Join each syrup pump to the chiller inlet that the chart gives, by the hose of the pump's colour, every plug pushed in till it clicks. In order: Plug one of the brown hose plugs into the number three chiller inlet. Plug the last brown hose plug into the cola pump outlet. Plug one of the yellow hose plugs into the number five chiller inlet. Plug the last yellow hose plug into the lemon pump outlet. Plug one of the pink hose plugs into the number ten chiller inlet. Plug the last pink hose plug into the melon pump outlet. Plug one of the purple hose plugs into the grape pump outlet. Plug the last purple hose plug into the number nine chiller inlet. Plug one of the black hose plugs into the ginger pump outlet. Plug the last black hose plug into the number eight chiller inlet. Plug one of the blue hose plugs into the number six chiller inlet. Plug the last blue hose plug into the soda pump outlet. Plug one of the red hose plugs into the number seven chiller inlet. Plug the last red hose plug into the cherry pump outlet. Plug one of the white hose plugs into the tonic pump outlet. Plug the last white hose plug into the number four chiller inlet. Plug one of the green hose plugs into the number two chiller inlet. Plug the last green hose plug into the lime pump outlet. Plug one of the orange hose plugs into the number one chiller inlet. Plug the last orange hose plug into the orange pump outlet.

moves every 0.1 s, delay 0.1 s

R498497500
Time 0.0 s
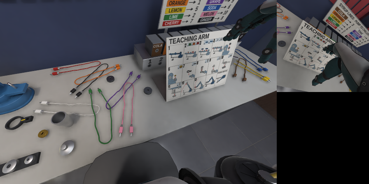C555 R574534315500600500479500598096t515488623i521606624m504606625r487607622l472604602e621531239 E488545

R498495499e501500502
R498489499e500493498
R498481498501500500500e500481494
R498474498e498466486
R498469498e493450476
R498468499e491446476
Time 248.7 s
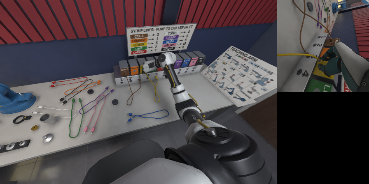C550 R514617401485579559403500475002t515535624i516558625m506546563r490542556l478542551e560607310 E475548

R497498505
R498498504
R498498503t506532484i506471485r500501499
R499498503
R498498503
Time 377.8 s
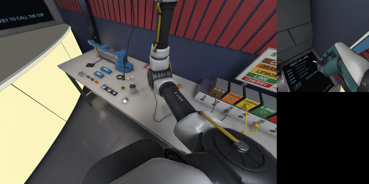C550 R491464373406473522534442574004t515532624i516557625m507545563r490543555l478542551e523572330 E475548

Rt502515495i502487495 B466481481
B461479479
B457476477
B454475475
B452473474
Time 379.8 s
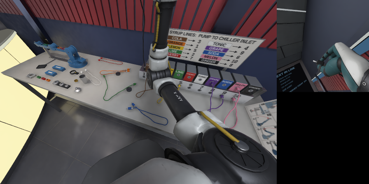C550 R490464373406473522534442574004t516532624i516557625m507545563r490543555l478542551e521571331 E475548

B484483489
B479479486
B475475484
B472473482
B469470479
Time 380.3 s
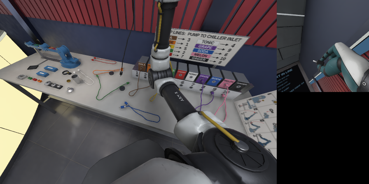C550 R492464373406473522534442574004t516532624i516557625m507545563r490543555l478542551e522572331 E475548

B466468478
B465466477
B463464476
B463464475
B463464476
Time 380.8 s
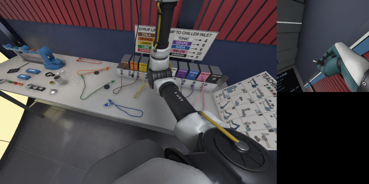C550 R491464373406473522534442574004t516532624i516557625m507545563r490543555l478542551e525572330 E475548

B464465476
B464465477
B467468478
B470471480
B473473482
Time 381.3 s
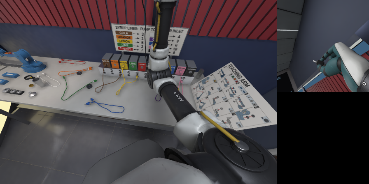C550 R491464373406473522534442574004t516532624i516557625m507545563r490543555l478542551e520572331 E475548

B476476485
B480481487
B484485489
B490489493
B494493496
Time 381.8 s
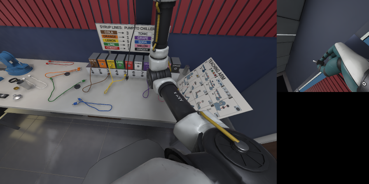C550 R491464373406473522534442574004t516532624i516557625m507545563r490543555l478542551e521571331 E475548

hold
hold
hold
hold
hold
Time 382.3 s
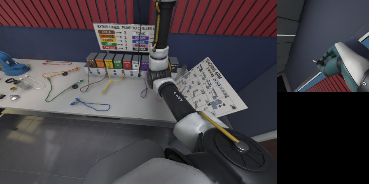C550 R491464373406473522534442574004t516532624i516557625m507545563r490543555l478542551e521571331 E475548

hold
hold
hold
hold
R499498498
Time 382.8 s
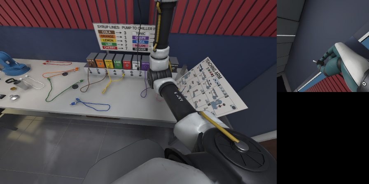C550 R491464373406473522534442574004t516532624i516557625m507545563r490543555l478542551e521572331 E475548

hold
hold
hold
hold
hold
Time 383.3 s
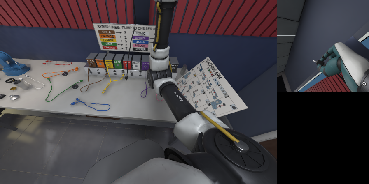C550 R491464373406473522534442574004t516532624i516557625m507545563r490543555l478542551e521572331 E475548

hold
hold
hold
hold
hold
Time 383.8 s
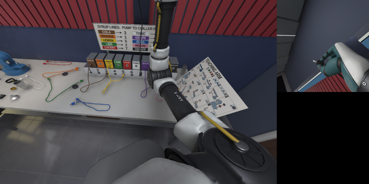C550 R491464373406473522534442574004t516532624i516557625m507545563r490543555l478542551e521572331 E475548

hold
hold
hold
hold
hold
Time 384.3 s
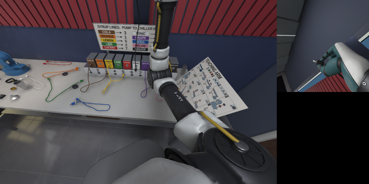C550 R491464373406473522534442574004t516532624i516557625m507545563r490543555l478542551e521572331 E475548

hold
hold
hold
hold
hold
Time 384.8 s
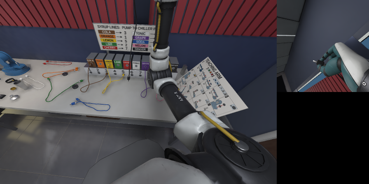C550 R491464373406473522534442574004t516532624i516557625m507545563r490543555l478542551e521572331 E475548

hold
hold
hold
hold
hold
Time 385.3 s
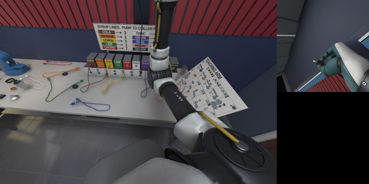C550 R491464373406473522534442574004t516532624i516557625m507545563r490543555l478542551e521572331 E475548

hold
hold
hold
hold
hold
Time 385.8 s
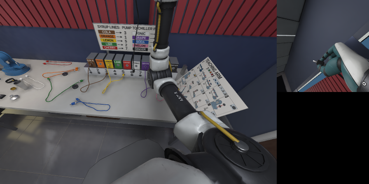C550 R491464373406473522534442574004t516532624i516557625m507545563r490543555l478542551e521572331 E475548

hold
hold
hold
hold
hold
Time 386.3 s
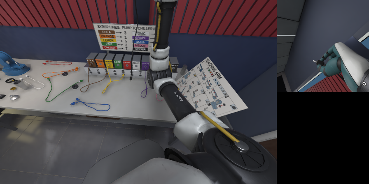C550 R491464373406473522534442574004t516532624i516557625m507545563r490543555l478542551e521572331 E475548

hold
hold
hold
hold
hold
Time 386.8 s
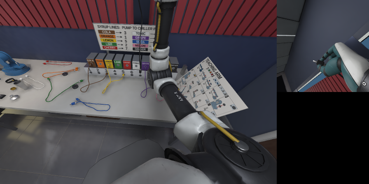C550 R491464373406473522534442574004t516532624i516557625m507545563r490543555l478542551e521572331 E475548

hold
Rt500515495
hold
hold
hold
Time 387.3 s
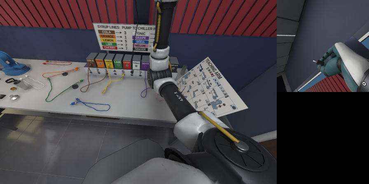C550 R491464373406473522534442574004t516532624i516557625m507545563r490543555l478542551e521572331 E475548

R499517497496502497500
R498536496492504494500
R498547496489504493500t501517494i503485494
R498546496489504493500t501520493i503482493
R499550496488504493500t502524491i504479491
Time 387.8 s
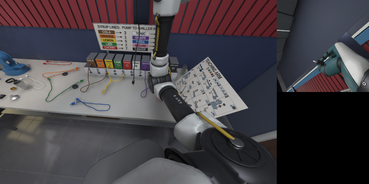C550 R491476373406481528534447578004t516532624i516557625m507545563r490543555l478542551e523579329 E475548

R499552495486504493500t503527489i505476489
R499551495486503494500t504529487i506472486
R498545495487502495500t504532485i506469483
R498533497490502496500
R499520497493501498500t504531485
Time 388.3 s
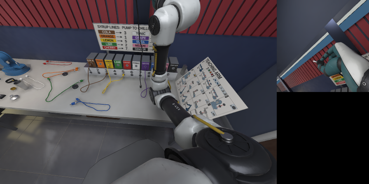C550 R491502372407497536535463586003t516534623i516557625m507545563r490543555l478542551e525594323 E475548

R499511498496500499500
R499508498497500499500t503524490i504475488m500500499
R499508498497501499500t502516494i502483493
R499510497496501499500t502513496i502486495
R498513498495500499500
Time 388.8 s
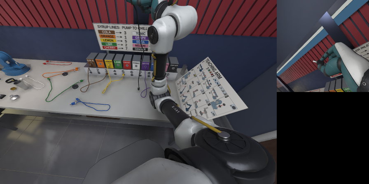C550 R491511372407503538535469588003t515533623i516557625m507545562r490543555l478542551e525598321 E475548

R499512498495500499500
R499510498496501499500
R499507498497501499500
R498509498497500499500
R499512498495500499500
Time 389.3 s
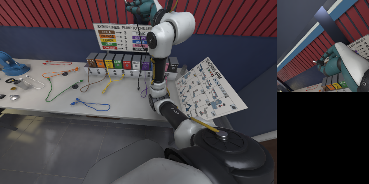C550 R491517371408507538536476590004t516533624i517557625m507545562r490543555l478542551e525601319 E475548

R500519498493501499500
R500526498490502499500
R501539498486503498500
R503547500483505497500
R510552503481508495500
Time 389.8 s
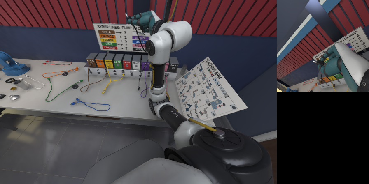C550 R491529371409514539538489592004t516533624i517557625m507545562r490543555l478542551e526606315 E475548

R517549507482511494500t503518494i502483493
R524545509484513493500t504521492i503479491
R529543511485515492500t504524490i504476489
R532541511485516492500t504527488i505473487
R533539511486517492500t504530486i506471484
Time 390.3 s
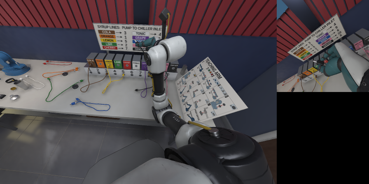C550 R500553375418533547552509585003t516533624i516557625m507545562r490543555l478542551e531613309 E475548

R534538511486518492500t504531485i506469483
R535537511487518492500
R537535512488518492500
R539534512488518492500t504528488i506472486
R540532513489519492500t504529487i506470485
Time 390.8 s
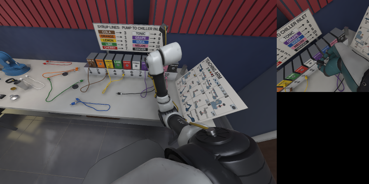C550 R520576383442557558578519559002t516534623i516557625m507545562r490543555l478542551e540616305 E475548

R541530514490519491500t504531485i506469483
R542528515491519491500i507469483
R543527514492519491500
R544527514493518491500
R543527514494517491500
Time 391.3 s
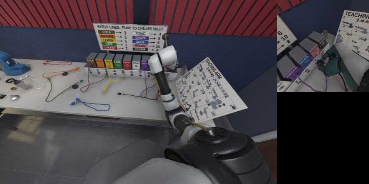C550 R542593390471573561595514528002t516534623i516557625m507545562r490543555l478542551e549616305 E475548

R543527515494517491500
R542528515495516492500
R541530518496515493500
R537530519497513494500
R525525518498509497500
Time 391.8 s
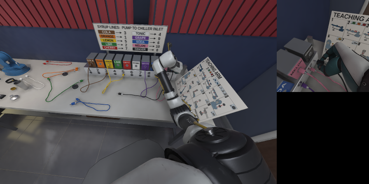C550 R565608398499582558600502499002t516534623i516557625m507545562r490543555l478542551e555614305 E475548

R512518514500505499500
R503508507
Rt503527488i506471485
Rt502520493i504478491
Rt501512496i502485494
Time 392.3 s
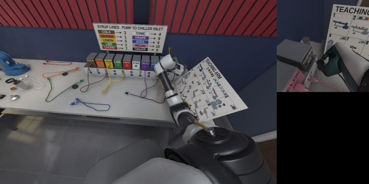C550 R573617404506583556600499490002t516534623i516557625m507545562r490543555l478542551e554612307 E475548

R499498499
hold
R499498500500500501500t502514496i503486495
R500498502497501501500
R500497505493501502500
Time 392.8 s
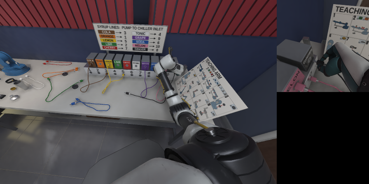C550 R573617405506583556600500490004t516532624i516557625m507545562r490543555l478542551e554612307 E475548

R500498507493501501500
R500498507
R500498506
R500497505
R500497503
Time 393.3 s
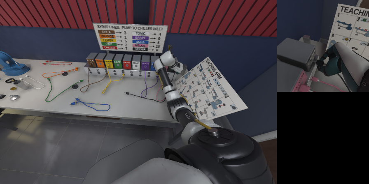C550 R573617408505587550599500489004t517533624i517557625m507545562r490543555l478542551e550608312 E475548

R500498503
R500497503
R499498504t502517494i502482493
R499498503t503521492i503478490
Rt504524490i504475488
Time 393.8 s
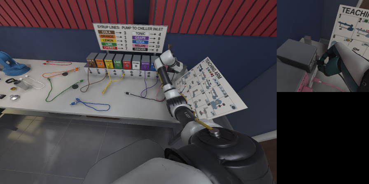C550 R574617410505587549599500489003t516533624i517558626m507545562r490543555l478542551e549606314 E475548

Rt504527488i505473486
Rt505530486i506470484
Rt505531486i507468483
R499499502501501500500t505532484i507467481
R499499503501503500500i507466481
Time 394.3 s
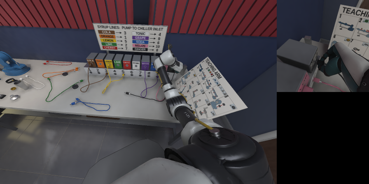C550 R574617410505587550599500489002t516534623i516557625m507545562r490543555l478542551e549606315 E475548

R498499505501505500500t506533484
R498499505500506500500
R497498506500507500500
R497498507500507500500
R497499507501507500500
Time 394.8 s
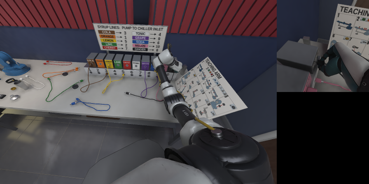C550 R573617412510587549598500480002t514535623i516558625m507545562r490543555l478542551e545603318 E475548

R497500507501505500500
R497500507501503500500
Rt510531484i508465480
R498499506
Ri508466481
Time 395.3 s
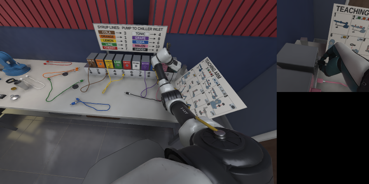C550 R573617413514587548596500472001t512535623i516558625m507545562r490543555l478542551e542600321 E475548

hold
R498500506501500500500
R498500507501501500500t511530485
R498500508501502500500
R498500509501504500500t507530485i508464479
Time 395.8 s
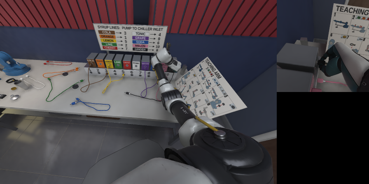C550 R573617413514587548596500471001t513536622i516559626m507545562r490543555l478542551e541600321 E475548

R497500508501504500500
R496500509501504501500
R496500509501504501500
R496500510501503500500
R496500510501502500500
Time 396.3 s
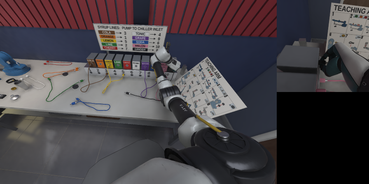C550 R573617415518587546593500463000t510538622i516560626m507545562r490543555l478542551e538595325 E475548

hold
Rt510527487
R497500507501499500500
hold
hold
R499500504501491500500t506515494i504478491
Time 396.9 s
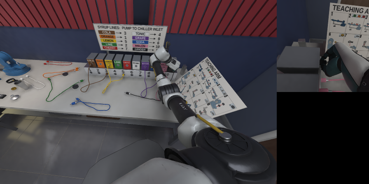C550 R573617416520587546592500460000t507539621i515560626m507545562r490543555l478542551e537593326 E475548

R500500501501483500500t500501500i500498500
R502499499501478500500t500498500i500501500
R503499496500480500500t500496500i500503500
R502498495500487500500t502491501i500507499m500500502r500499502l500499501
R500496496500494500500t506489503i500508499m500500504r500499504l500498504
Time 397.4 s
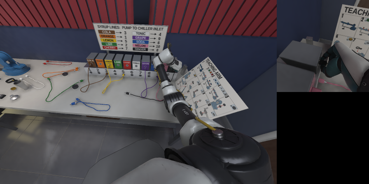C550 R574617414507587550599500486005t507535621i515564626m507545562r490543555l478542551e545602318 E475548

R499490494t507490503i500504499m500499508r500498507l501497504
R498484491t505496502m499498508r500499504l501499505
R498478488i500499500m499499507
R497474486501499500500m500500502r500500502l500500503
R492474482505493498500i500499500m500501502
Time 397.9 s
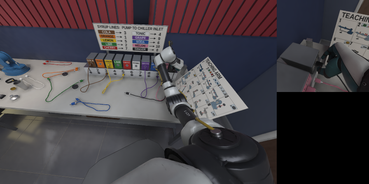C550 R573611411505586550599500489017t514525624i515570625m506543573r490541562l478540557e548604316 E475548

R484477477509485496500r500500502l500500502
R473487474512478495500r500500502
R464495474512473496500m500500501l501500501
R459501474511471497500
R458501473511471497500r500499501
